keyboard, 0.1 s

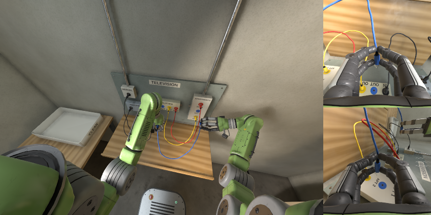R 259 594 381, -85 46 24, -47 -88 3, 0, tips 19 -5 147, 18 10 148, -18 12 146, -18 -12 146. L -27 584 357, 7 99 9, -99 6 13, 0, tips 18 7 147, 18 -9 147, -18 -12 145, -18 12 146. Base. Head 9 48. Camera 832, 0 74 67, 100 0 0

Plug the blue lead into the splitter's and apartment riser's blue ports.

R> a2 r3 w9 q1 j1 L> d5 r1 w26 k2 e1 l1
